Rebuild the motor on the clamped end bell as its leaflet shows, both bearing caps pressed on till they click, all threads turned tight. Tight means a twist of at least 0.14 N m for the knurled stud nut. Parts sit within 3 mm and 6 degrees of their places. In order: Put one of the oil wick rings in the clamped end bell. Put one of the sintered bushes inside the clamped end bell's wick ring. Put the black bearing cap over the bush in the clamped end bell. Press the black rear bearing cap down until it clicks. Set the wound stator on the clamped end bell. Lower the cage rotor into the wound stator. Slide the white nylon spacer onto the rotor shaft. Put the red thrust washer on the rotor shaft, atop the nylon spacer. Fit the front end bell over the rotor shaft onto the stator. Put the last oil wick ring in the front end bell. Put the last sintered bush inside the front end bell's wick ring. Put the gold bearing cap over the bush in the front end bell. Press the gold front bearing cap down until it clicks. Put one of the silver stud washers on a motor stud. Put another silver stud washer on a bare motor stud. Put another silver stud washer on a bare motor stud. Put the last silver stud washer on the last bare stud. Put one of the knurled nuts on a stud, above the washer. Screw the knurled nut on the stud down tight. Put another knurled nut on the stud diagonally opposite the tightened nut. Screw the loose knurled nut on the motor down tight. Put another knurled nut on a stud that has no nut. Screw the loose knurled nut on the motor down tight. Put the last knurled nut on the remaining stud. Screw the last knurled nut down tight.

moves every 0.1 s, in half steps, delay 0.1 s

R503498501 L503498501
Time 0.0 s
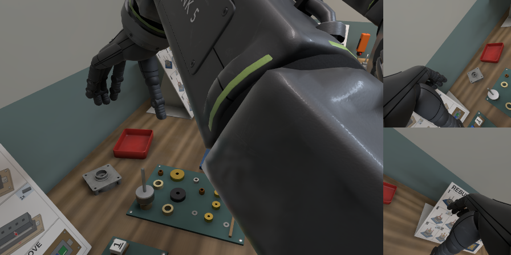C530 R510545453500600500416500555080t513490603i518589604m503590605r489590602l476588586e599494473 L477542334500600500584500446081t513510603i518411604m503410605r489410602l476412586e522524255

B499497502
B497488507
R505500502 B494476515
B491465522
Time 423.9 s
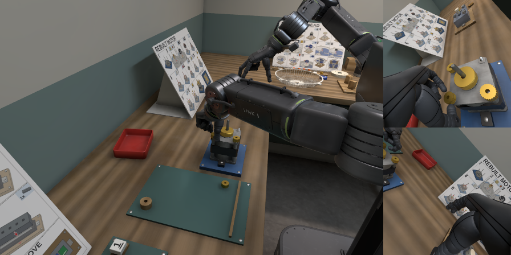C530 R555578465500600500400500510080t513489603i520588605m506590605r492534556l482533550e624523523 L514599401500600500524500403015t514480590i514441592m505464562r492466555l482468550e561546318

L505472488500502500500
L511464475500504500500
L516468449500508500500
L522478424500510500500
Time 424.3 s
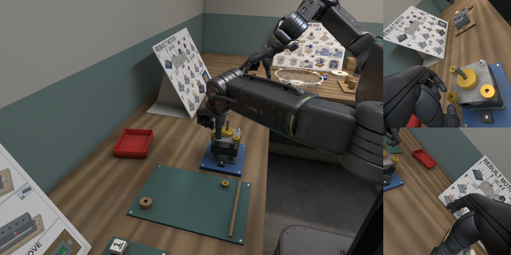C530 R555578465500600500400500510080t513489603i520588605m506590605r492534556l482533550e624523523 L515594399500600501523501403015t514480590i514441592m505464562r492466555l482468550e562545317

L526498404500512500500e549518437
L527520396500514500500e553522437
L526544404498514500500
L523570420498514500500
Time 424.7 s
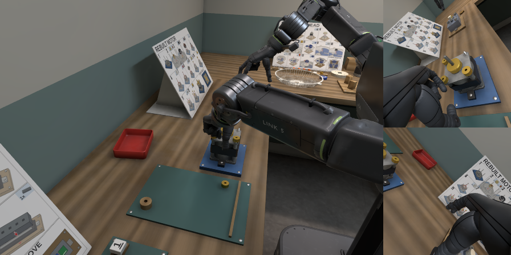C530 R555578465500600500400500510080t513489603i520588605m506590605r492534556l482533550e624523523 L519595384499600501516501401015t514480590i514441592m505464562r492466555l482468550e570548307

L516582443498514500500
L510582467498514500500
L506568483498514500500
L505552494498514500500
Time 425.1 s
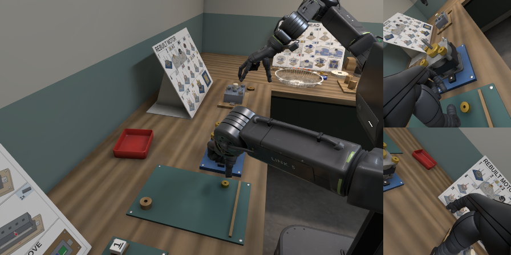C530 R555578465500600500400500510080t513489603i520588605m506590605r492534556l482533550e624523523 L521609375499600500507500400015t514480590i514441592m505464562r492466555l482468550e574554302

L504534498500512500500
L502518500
hold
hold
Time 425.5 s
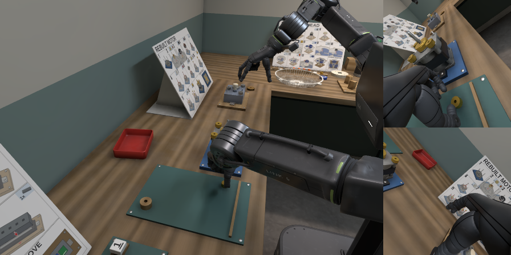C530 R555578465500600500400500510080t513489603i520588605m506590605r492534556l482533550e624523523 L521613374500600500502500400015t514480590i514441592m505464562r492466555l482468550e573556303

hold
L504506500
L504516500
L504524500
L504526500
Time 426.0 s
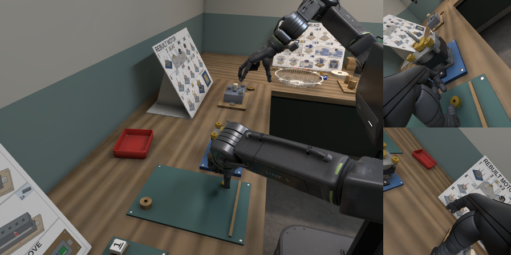C530 R555578465500600500400500510080t513489603i520588605m506590605r492534556l482533550e624523523 L521614374500600500502500400015t514480590i514441592m505464562r492466555l482468550e573556303

L504524500
L504518500
hold
L502504500
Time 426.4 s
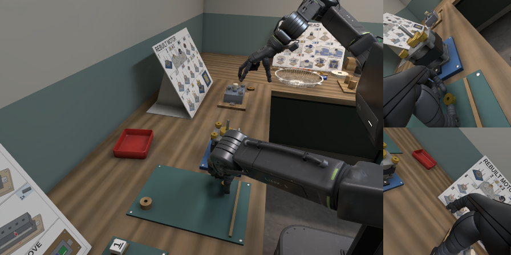C530 R555578465500600500400500510080t513489603i520588605m506590605r492534556l482533550e624523523 L521619374500600500502500400015t514480590i514441592m505464562r492466555l482468550e573557303

hold
Lt500497500i500503500
Lt500495500i500505500
hold
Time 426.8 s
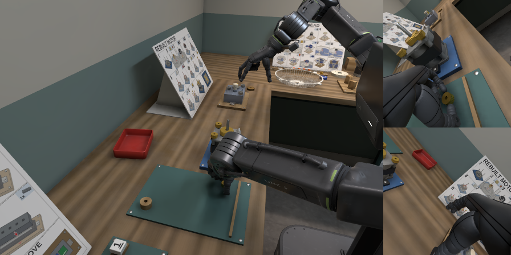C530 R555578465500600500400500510080t513489603i520588605m506590605r492534556l482533550e624523523 L521619374500600500502500400012t514478590i514443592m505464562r492466555l482468550e573558303

Li500505500
Li501505500
Lt500499500i501505500
Lt500501499i500501499
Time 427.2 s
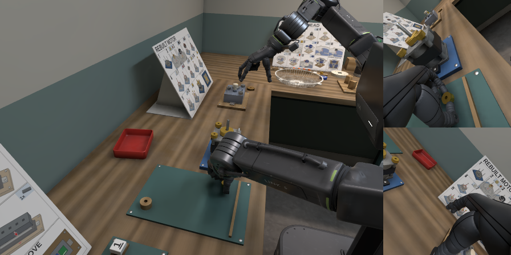C530 R555578465500600500400500510080t513489603i520588605m506590605r492534556l482533550e624523523 L521619374500600500502500400008t514476591i515448592m505464562r492466555l482468550e573558303

Lt500498498i500503497m500500499r500500499l501499499
Lt501494497i501506496m500500497r500500497l501500498
hold
Lt501493498i501507498m500500497l501500498
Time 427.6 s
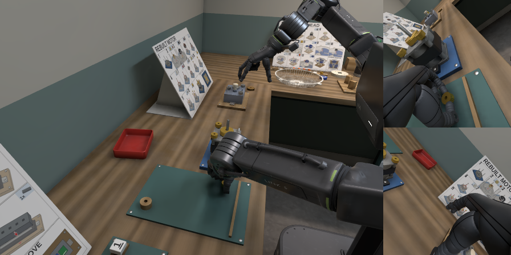C530 R555578465500600500400500510080t513489603i520588605m506590605r492534556l482533550e624523523 L521619374500600500502500400007t515475590i515448591m505464560r492466553l483467549e573558303

Lm500500497r500500498l501500498
Lr500500498
Lt500492497i501508496m500500497r500500498l500500498
hold
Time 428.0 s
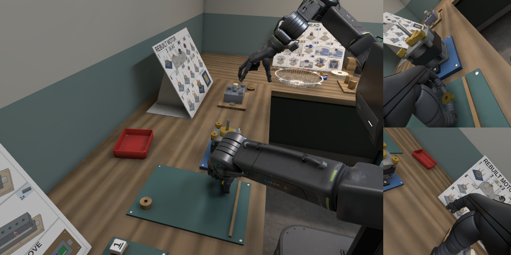C530 R555578465500600500400500510080t513489603i520588605m506590605r492534556l482533550e624523523 L521619374500600500502500400007t515475590i515448592m505464557r492466551l483467546e573558303

Lm500500497r499500498l500500498
hold
L502494502
L502484502m500499499r500499498l500499499
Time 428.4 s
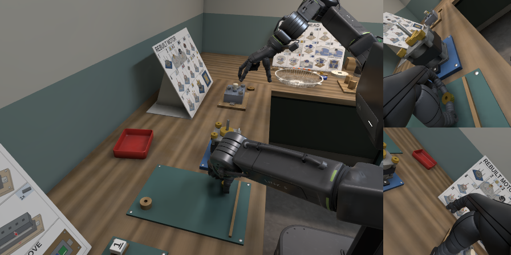C530 R555578465500600500400500510080t513489603i520588605m506590605r492534556l482533550e624523523 L521619374500600500502500400007t514475590i515448592m505463554r492467549l483467545e573558303

L502468500
L504454500e502478500
L504432500e504472498
L504406500e506470497
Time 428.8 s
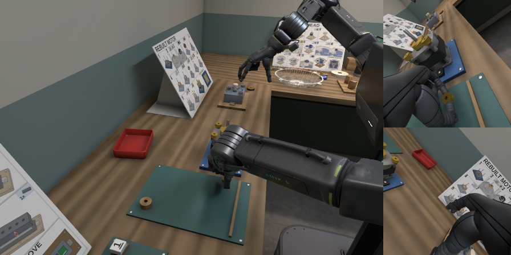C530 R555578465500600500400500510080t513489603i520588605m506590605r492534556l482533550e624523523 L521613374499600500502500400007t514475590i515448592m505463553r492466548l482466544e574555303

L504388502
L505376509
L511384527
L520402556
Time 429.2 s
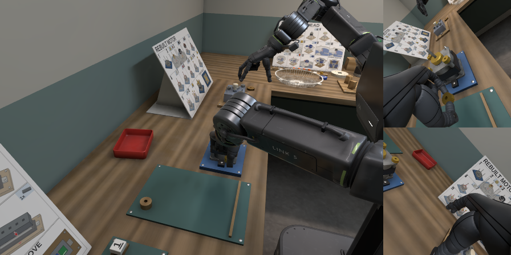C530 R555578465500600500400500510080t513489603i520588605m506590605r492534556l482533550e624523523 L522596375499600500502500400007t514475590i515448592m505463553r492466548l482466544e575551302

L531432584
L537466607e463464544
L542494615
L543512619
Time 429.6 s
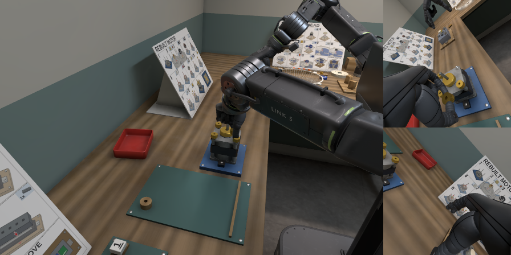C530 R555578465500600500400500510080t513489603i520588605m506590605r492534556l482533550e624523523 L526586389500600500502500400007t514475590i515448592m505463553r492466548l482466544e571546306

L540520613
L536526598
L530530578
L522532555e476496538
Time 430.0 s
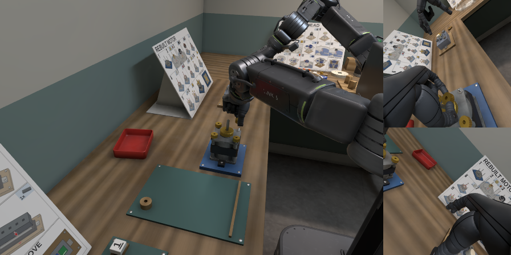C530 R555578465500600500400500510080t513489603i520588605m506590605r492534556l482533550e624523523 L532589406500600499502499400007t514475590i515448592m505463553r492466548l482466544e564542316

L514530534
L508526517
L505518509
L504510502t502493497r500499499l500499499
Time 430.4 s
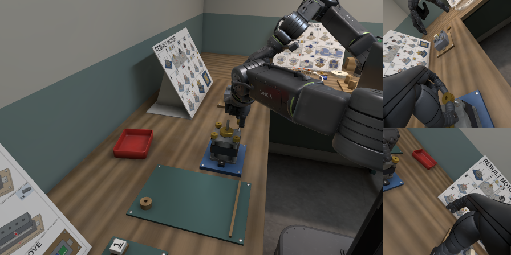C530 R555578465500600500400500510080t513489603i520588605m506590605r492534556l482533550e624523523 L534595412500600500502500400007t514475590i515448592m505463553r492466548l482466544e560542321

hold
hold
hold
L500504498
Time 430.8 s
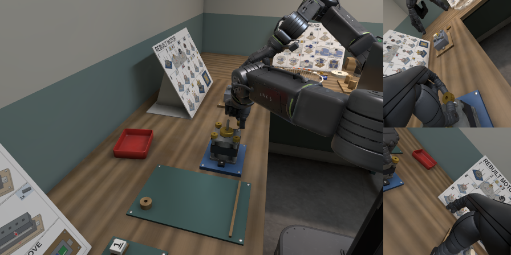C530 R555578465500600500400500510080t513489603i520588605m506590605r492534556l482533550e624523523 L534595412500600500502500400007t515475590i515449592m505463553r492465547l482465543e560543321

L498506498
L498508498
L500508498
L502506500
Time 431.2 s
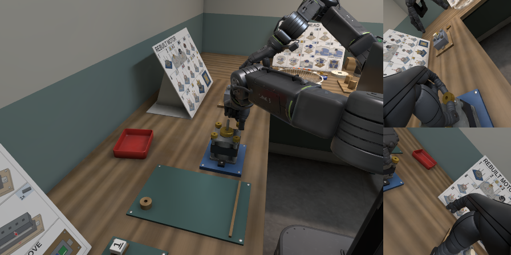C530 R555578465500600500400500510080t513489603i520588605m506590605r492534556l482533550e624523523 L534596412500600500502500400007t515475590i515449592m505463553r492465547l482465543e560543321

L502506500
L502506500
L502506500
L502506500
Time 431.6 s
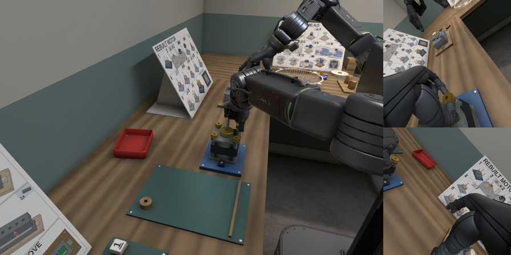C530 R555578465500600500400500510080t513489603i520588605m506590605r492534556l482533550e624523523 L534598412500600500502500400007t515475590i515449592m505463553r492465547l482465543e560544321

hold
L502502498
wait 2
Lt500496499i501504499
Lt500501500i500501500
Li500499500
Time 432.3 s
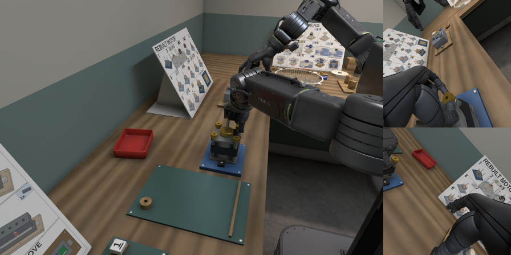C530 R555578465500600500400500510080t513489603i520588605m506590605r492534556l482533550e624523523 L534598412500600500502500400008t516476590i515448592m505463553r492465547l482465543e560544321

Lt500502500i500498500
Lt500503500i500498499
L502500500t500503500i500497500
Li499496500
Li499496500m500500501r500500501l500500501
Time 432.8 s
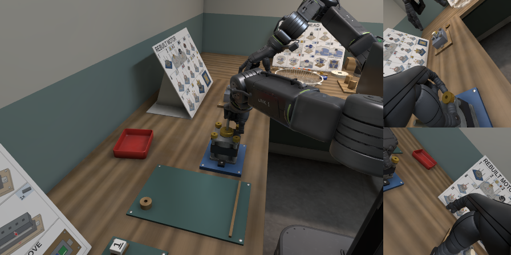C530 R555578465500600500400500510080t513489603i520588605m506590605r492534556l482533550e624523523 L534598412500600500502500400012t516479590i515445592m505463553r492465547l482465543e560544321

Lt499500500m500501504l500500502
Lt499500500m500500505r500501505l500501502
L510498501500496504500m500500505r500501504l500502505
L522498502497490512500m500500505r500501506l500501503
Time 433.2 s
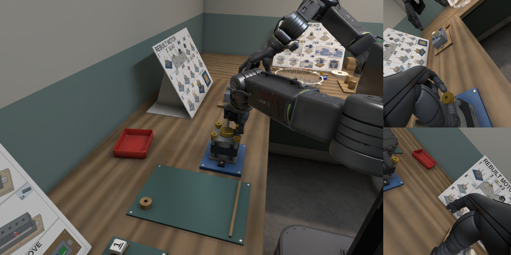C530 R555578465500600500400500510080t513489603i520588605m506590605r492534556l482533550e624523523 L534599412499600500502500400014t515479590i514442592m505463558r492466551l482466545e560544321

L533500508496482518500t500495500i501505500m500500505r500500505l501501505
L540502516498480522500
L533504530497478524500i501505500e497458524
L515504544497478524500i500505500
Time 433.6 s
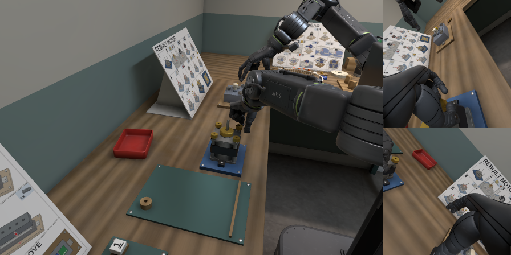C530 R555578465500600500400500510080t513489603i520588605m506590605r492534556l482533550e624523523 L538599414490599498512499401008t515475590i515446592m505463562r492466555l482467550e561541321

L496504540498482520500i500505500
L478502518t500499500i501505500
L475500491501496506500t500498500i501505500
L483498470t500497500i501505500
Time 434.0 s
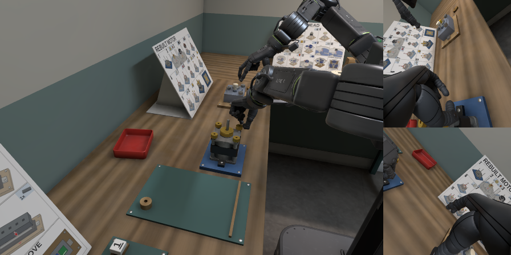C530 R555578466500600500400500510080t513489603i520588605m506590605r492534556l482533550e624523523 L537600419481598495521499402004t515474590i515451592m505463563r492466556l482467550e559536327

L495498457t500497500i500505500
L499498450t499502500i500501499
L502500444t498497499i501505497m500500499r500500499l500500499
L502500440t499491495i502511493m500500497r500500497l500500498e532510447
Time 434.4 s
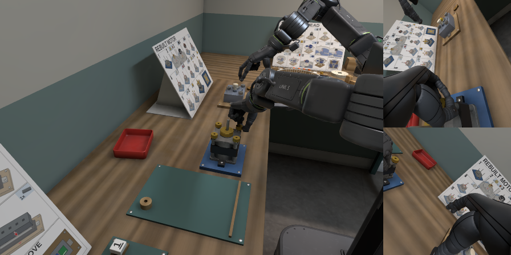C530 R555578466500600500400500510080t513489603i520588605m506590605r492534556l482533550e624523523 L536599413479598496521500402000t517470589i516455592m505463563r492466556l482467550e561537322

L510502459t501483490i504519487e522504466
L521502496t502485491i503517488m500500497l501500498e502494500
L522502543i503515489m500500497r500500498l501500498e475484544
L514500580t502485491i503515489r500500498
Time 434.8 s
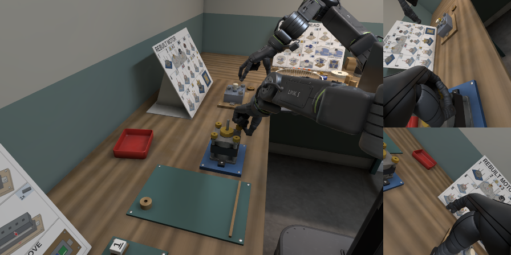C530 R554578465500600500400500510080t513489603i520588605m506590605r492534556l482533550e624523523 L538600409479598496521500402000t515466588i516458590m505463559r492466553l483467548e564538318

L496498576i503516489m500500497r500500498l500500498
L479498542t503484490i504516488r500500498l500500498
L476500501t502485491i503514489m500500498r499500498
L481498472t501489494i502509493m500500498r499500498l500500498
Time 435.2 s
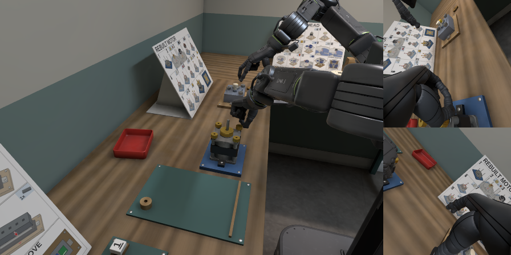C530 R555578466500600500400500510080t513489603i520588605m506590605r492534556l482533550e624523523 L537600419480598495521499402000t515466589i516459591m505463556r492466550l483467545e559536326

L493498457t500495497i501505496m500500498r500500498
L497500449t499500500i500500499m500500498r500499498l500499498
L498500443m500499498l500499499
L501500438t499501500i500500499m500500501r500499500l500499500
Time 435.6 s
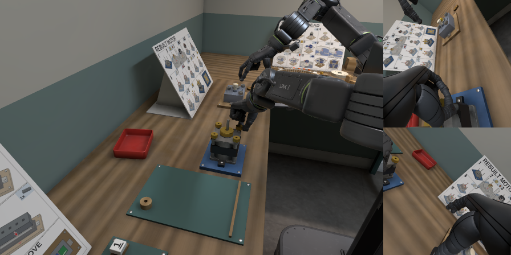C530 R555578466500600500400500510080t513489603i520588605m506590605r492534556l482533550e624523523 L536599413480598496521500402000t516466589i517457591m505463554r492466548l482467543e561537322

L509500457t500494496i502508495r500500502l500499502e524504464
L521502496t502487492i503514490r500500501e502494502
L522502543500498500500t503484490i504517488m500500499r500499500l500499500e477480544
L512500580r500499499
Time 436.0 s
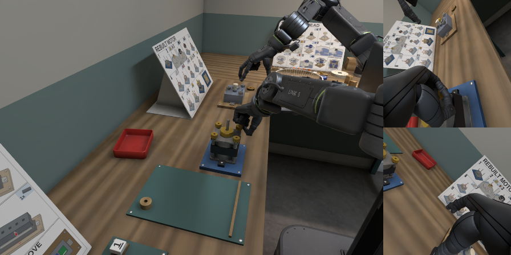C530 R555578465500600500400500510080t513489603i520588605m506590605r492534556l482533550e624523523 L538600408479598496520500402000t515466589i516458590m505463555r492465549l482466545e565538316

L496498576r500499498l500499498
L479498542i504516487
L476500501t503483489m500499499
L481498472t502488492i503512491m500500498r499499498l500499498
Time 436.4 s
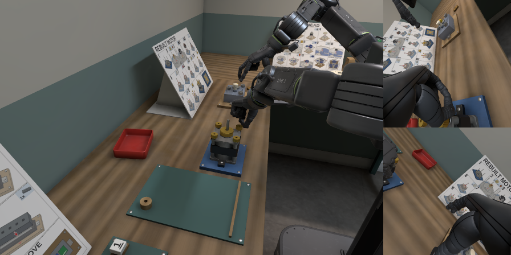C530 R555578466500600500400500510080t513489603i520588605m506590605r492534556l482533550e624523523 L537600419480598495521499402000t515466589i516458591m506463554r492464547l482465543e559536326

L493498457t501493496i502508495m500500498
L495500449t500498499i501503498m500499498
L498502443t499501500i500500499m500499500l500501500
L501502438m500500502r500501502l501501502
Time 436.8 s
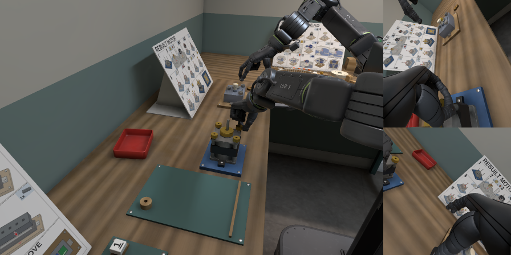C530 R555578466500600500400500510080t513489603i520588605m506590605r492534556l482533550e624523523 L536600413479598495521500402000t516466589i516458591m506462551r491463546l481464541e561537322

L509500457t499495496i501507495m500501504r500501503l501502503
L521500496t502488492i503514490e502492500
L520502542t503484490i504517488m500500501r500500501l500500501e477478544
L512500580m500500499r500500499
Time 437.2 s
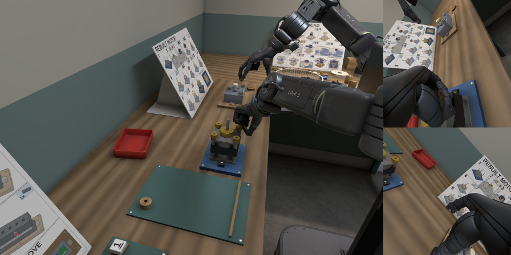C530 R555578465500600500400500510080t513489603i520588605m506590605r492534556l482533550e624523523 L538600408479598496521500402000t515466589i516458590m506463555r491464549l482466544e565539316

L505498581l500499499
L502496557t503484489m500500499r500499499
Lt503483489i504516487r500499499
Lt503486491i504514489m500499498r500499498l500500499
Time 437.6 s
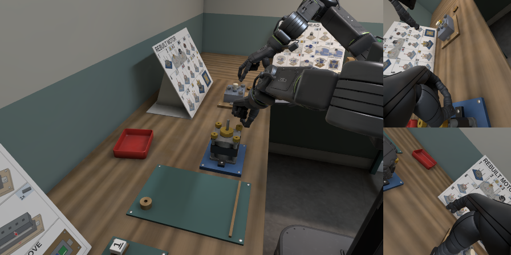C530 R555578466500600500400500510080t513489603i520588605m506590605r492534556l482533550e624523523 L539600420480598495521499402000t514466589i516458591m506462553r491464548l481465543e559535327

Lt502490494i503509493l500499498
Lt501496497i501505496m500500498r500499498
L500500498t500501500i500500499m500499498
L487500491m500500501r500500501l501501501
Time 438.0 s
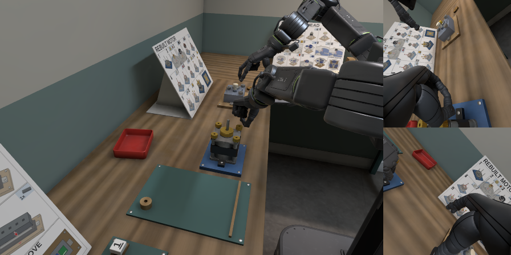C530 R555578465500600500400500510080t513489603i520588605m506590605r492534556l482533550e624523523 L539600420479598495521500402000t515466589i517458591m506462551r491463546l481464541e559535328

L476500481t500501500m500501503r500501503l501502503
L477500469m500502505r500502504
L488498462i501501500l501501503
L497498453m500500503r500501502
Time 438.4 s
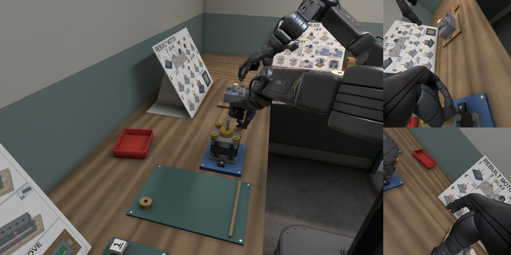C530 R555578466500600500400500510080t513489603i520588605m506590605r492534556l482533550e624523523 L536600417479598496521500402000t516467589i516457591m506463554r492465549l482466544e559536326

L500500446t498497499i501504498m500500502r500500502l500500502
L502502440t499491494i502510492r500500501l500500501
L506502444t500485490i503516487m500500499r500500499l500500499
L514500477t502485490m500500498r500500498e512498483
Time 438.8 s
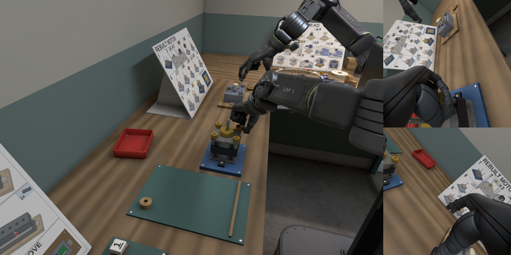C530 R555578466500600499400500510080t513489603i520588605m506590605r492534556l482533550e624523523 L537600409479598496521500402000t515465588i517457590m506463557r492465551l482466546e564539316

L522500520t502485490
L517500564m500500498r500499498l500499498
L507500585t503484490i504516488m500499498
L487498563r500499498
